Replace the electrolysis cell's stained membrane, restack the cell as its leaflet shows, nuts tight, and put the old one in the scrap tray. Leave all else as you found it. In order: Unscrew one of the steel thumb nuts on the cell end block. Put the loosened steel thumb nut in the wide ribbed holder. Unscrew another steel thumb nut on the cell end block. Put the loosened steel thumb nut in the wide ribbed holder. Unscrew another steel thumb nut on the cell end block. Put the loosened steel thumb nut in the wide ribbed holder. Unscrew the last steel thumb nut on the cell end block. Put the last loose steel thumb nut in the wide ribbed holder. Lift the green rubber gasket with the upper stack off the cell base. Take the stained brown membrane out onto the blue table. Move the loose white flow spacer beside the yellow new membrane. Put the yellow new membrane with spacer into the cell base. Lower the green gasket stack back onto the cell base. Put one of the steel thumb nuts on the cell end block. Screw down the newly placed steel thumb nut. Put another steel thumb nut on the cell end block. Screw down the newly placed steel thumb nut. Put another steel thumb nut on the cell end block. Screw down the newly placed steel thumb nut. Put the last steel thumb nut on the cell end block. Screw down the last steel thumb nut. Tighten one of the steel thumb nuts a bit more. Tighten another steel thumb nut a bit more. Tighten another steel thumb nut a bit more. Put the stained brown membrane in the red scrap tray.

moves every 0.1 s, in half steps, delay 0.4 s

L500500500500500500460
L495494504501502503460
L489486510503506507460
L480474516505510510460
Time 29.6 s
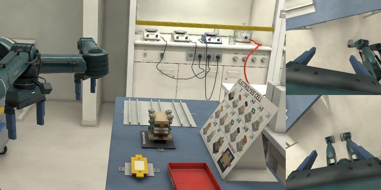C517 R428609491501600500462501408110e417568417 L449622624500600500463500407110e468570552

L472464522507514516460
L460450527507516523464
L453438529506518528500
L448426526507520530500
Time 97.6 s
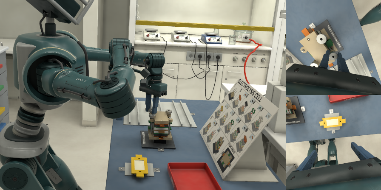C517 R489608536500600500515500401110e491572463 L519631607499600499420500561024e486587674

hold
L508500503501496498500
hold
hold
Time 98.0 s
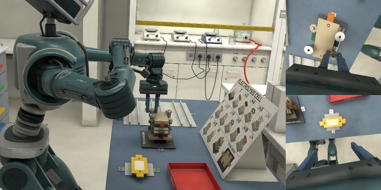C517 R489608536500600500515500401110e491572463 L520631607500600499401500487024e486588674

L506500502501500498515
L506500502501500498509
L506500502
hold
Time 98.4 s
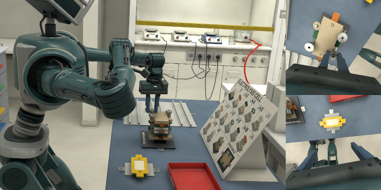C517 R489608536500600500515500401110e491572463 L520631607500600499402500480024e486588674

L500498500500524500500
L500500500500570500500
L500500500500604500500
L500500500500616500500
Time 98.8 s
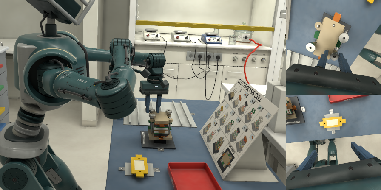C517 R490608536500600500515500401110e491572463 L521631607501600499402501480033e486588674

L502500501498616499500
L502500501498616499500
L500500500500616500500
L500500500500618500500
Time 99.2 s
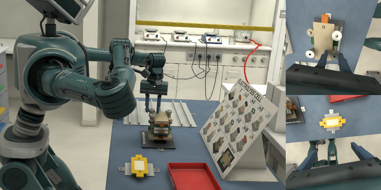C517 R489608536500600500515500401110e491572463 L521630607501600500403501522033e487587674

L500500500500618500500
L500500500498616499500
L500500500498616499500
L500500500500618500500
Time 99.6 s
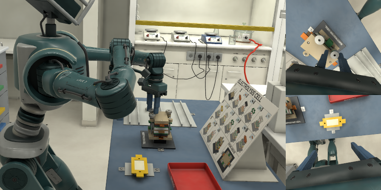C517 R489608536500600500515500401110e491572463 L521630607501600500451501587033e487586674

L500500500500618500500
L500500500500616500500
L500500500500616500500
L500500500500618500500
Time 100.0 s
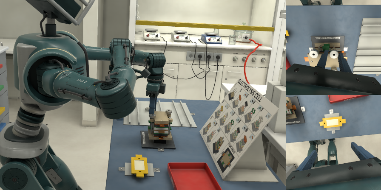C517 R489608536500600500515500401110e491572463 L521630607501600500532500595033e487585674

L500500500500618500500
L500500500500616500500
L502500501499616502500
L502500501499618502500
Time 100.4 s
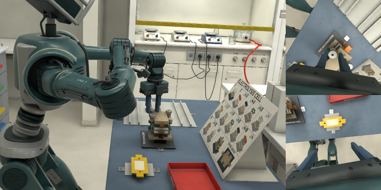C517 R489608536500600500515500401110e491572463 L521630607501600500592499539033e487584674

L502500501500618500500
L500500500498616499500
L500500500500616500500
L500500500500618500500
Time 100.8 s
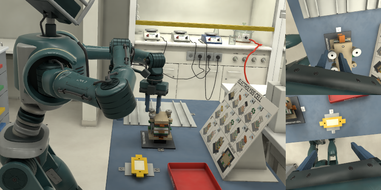C517 R489608536500600500515500401110e491572463 L521631607501600500591499458033e487583674

L500500500500618500500
L500500500499616502500
L500500500500616500500
L500500500500618500500
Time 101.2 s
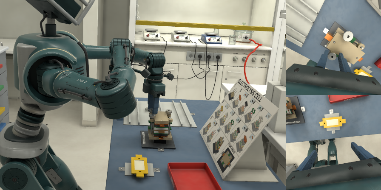C517 R489608536500600500515500401110e491572463 L521630607501600500529500404033e487583674

L500500500500592500500
L500500500500546500500
L500500500500514500500
hold
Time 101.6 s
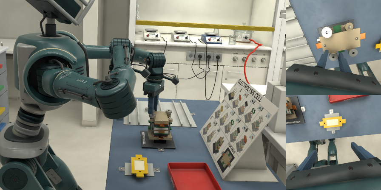C517 R489608536500600500515500401110e491572463 L521631607501600500448500414033e487582675

hold
hold
L500500500500498500467
hold
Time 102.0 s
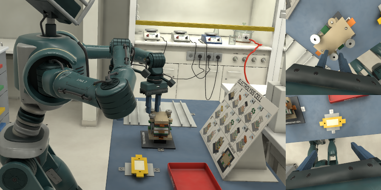C517 R489608536500600500515500401110e491572463 L521631607501600500417501444033e487582675

hold
hold
L505500503501474498500e501494498
L505500503501430498500
L505500503501396498500
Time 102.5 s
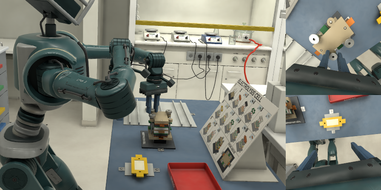C517 R489608536500600500515500401110e491572463 L520631607501600500418500443025e487582675

L503500502501384498500
L503500502501382498500
L503500499501382498500
L501500498502382501500
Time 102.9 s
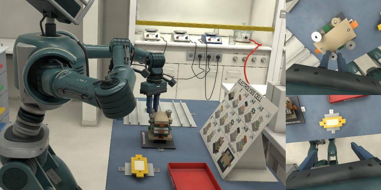C517 R489608536500600500515500401110e491572463 L520631607501600500432500427025e487581675

L502500497500382500500
L502500497501382498500
L503500495501382498500
L504500493500382500500
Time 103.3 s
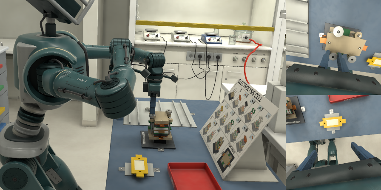C517 R489608536500600500515500401110e491572463 L521630608501600500508500400025e487582675

L504500493500382500500e503500495
L505500492500382500500e503498495
L505500492499380497500
L508500491499380497500
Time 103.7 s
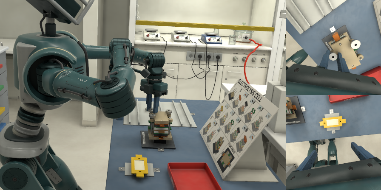C517 R489608536500600500515500401110e491572463 L520630608501600501579500439025e486583675

L510500492499382497500
L511500490499382497500
L513500491498382496500
L511500493500380496500
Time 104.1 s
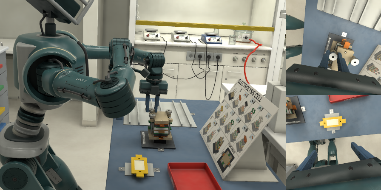C517 R489608536500600500515500401110e491572463 L520630609500600501598500518025e486583675

L512500496500380496500
L512500496500382496500
L512498496500382496500
L511498497500382496500
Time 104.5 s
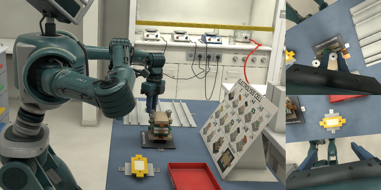C517 R489608536500600500515500401110e491572463 L519630608499600501552500585024e487585674

L511498497500380496500
L511498497502380497500
L510500499502380497500
L510500499502382497500
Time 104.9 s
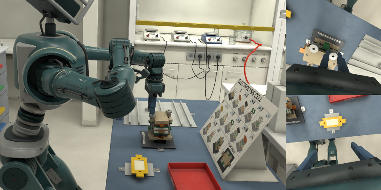C517 R489608536500600500515500401110e491572463 L519630608499600500471500596024e487586674

L510500499501382498500e503500495
L509500501501406498500
L509500501501450498500
hold
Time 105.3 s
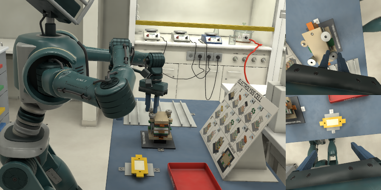C517 R489608536500600500515500401110e491572463 L520630607500600499409500542024e486588674

L507500500
hold
L507500500501500498515
L507500500501500498509
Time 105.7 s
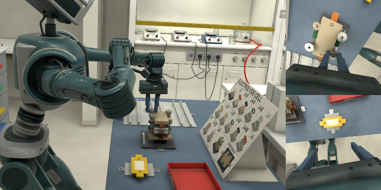C517 R489608536500600500515500401110e491572463 L520630607500600499402500481024e486588674

hold
hold
L500500500500526500500
L500500500500572500500
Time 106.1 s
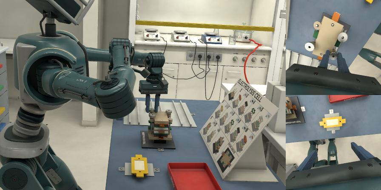C517 R489608536500600500515500401110e491572463 L520630607501600499402501480030e486588674

L500500500500606500500
L502498501500618500500
L502498501500620500500
L502500501500620500500
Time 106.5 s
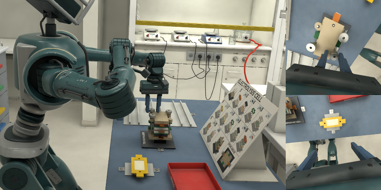C517 R489608536500600500515500401110e491572463 L521630607501600500401501486033e487588674

L502500501500620500500
L500500500499620502500
L500500500497622501500
L500500500498622499500
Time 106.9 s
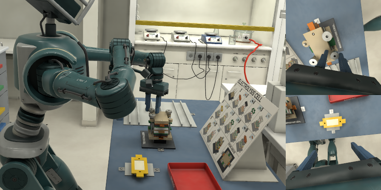C517 R489608536500600500515500401110e491572463 L521630607501600500421501562033e487586674

L500500500498620499500
L500500500500620500500
L500500500500620500500
L500500500500620500500
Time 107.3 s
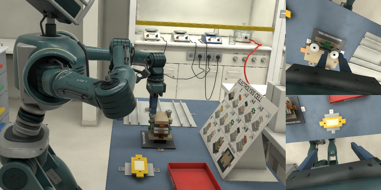C517 R489608536500600500515500401110e491572463 L521630607500600500496500600033e487585674

L500500500500620500500
L500500500500622500500
L500500500500622500500
L500500500499620502500
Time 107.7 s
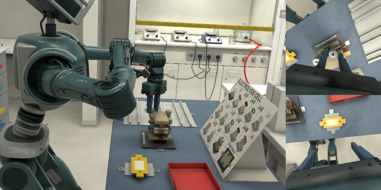C517 R489608536500600500515500401110e491572463 L521630607501600500573500568033e487584674

L502500501499620502500
L502500501498620499500
L502500501498620499500
L502500501500620500500
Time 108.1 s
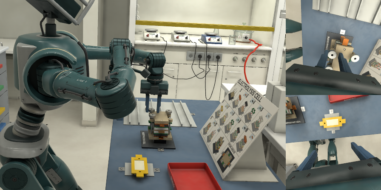C517 R489608536500600500515500401110e491572463 L521630607501600501599499488034e487583674

L500500500500620500500
L498500499500622500500
L500500500500596500500
L500500500500548500500
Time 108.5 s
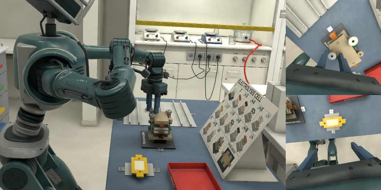C517 R489608536500600500515500401110e491572463 L521630607501600500555499417033e487583674

hold
hold
L500500500500500500500
hold
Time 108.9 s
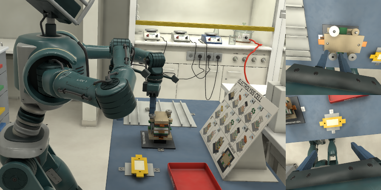C517 R489608536500600500515500401110e491572463 L521630607501600500478500402033e487582675

hold
L500500500500500500467
hold
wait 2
L500500500500474500500
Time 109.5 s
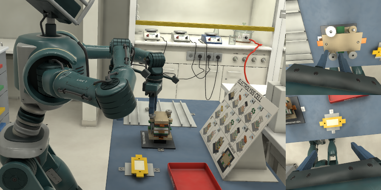C517 R489608536500600500515500401110e491572463 L521630607502600500472500404033e487582675

L500500500500428500500e502496497
L500500500500394500500
L499500497500382500500
L500500496500380500500
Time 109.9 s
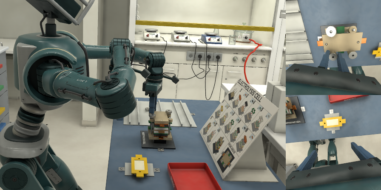C517 R489608536500600500515500401110e491572463 L521630607502600500472500404025e487582675

L500500496500378500500
L502500494500378500500
L503500492500380500500
L504500490500380500500
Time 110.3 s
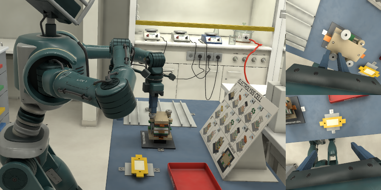C517 R489608536500600500515500401110e491572463 L521630608501600500536500407025e487582675

L505500489498378499500
L506500490498378499500
L509500489499378497500
L511500490499378497500
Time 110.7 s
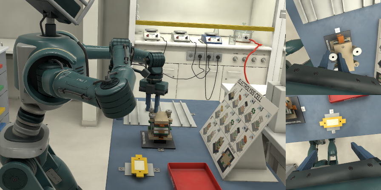C517 R489608536500600500515500401110e491572463 L520630609500600501594500467025e486583675

L514498490498378496500
L514498490499378494500
L514498492499378494500
L512496496499378494500
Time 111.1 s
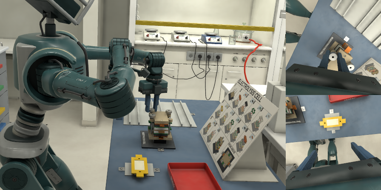C517 R489608536500600500515500401110e491572463 L519630609499600502587500550025e487584674

L512496496500380496500
L512496496500378496500
L513494499503378495500e502496497
L513494499502378497500e502496497
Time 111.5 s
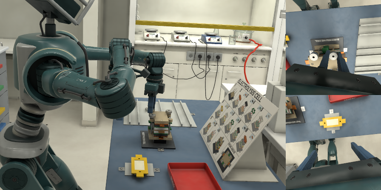C517 R489608536500600500515500401110e491572463 L519630608498600500518500598024e487585674

L512494500502378497500e503498495
L510492499502378497500e502500497
L510492499504378498500e502502497
L509492501501404498500e502498497
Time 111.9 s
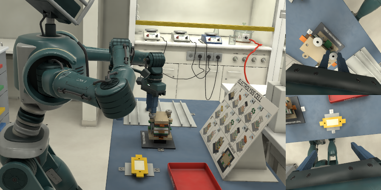C517 R489608536500600500515500401110e491572463 L519630607499600499437500577024e486586674

L509492501501450498500
hold
hold
L507492500501500498514
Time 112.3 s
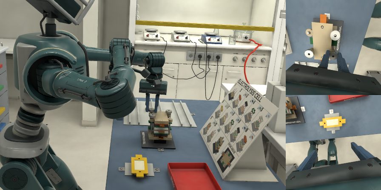C517 R489608536500600500515500401110e491572463 L520630607500600499400500502024e486587674

L507492500501500498509
hold
hold
L500500500500508500500
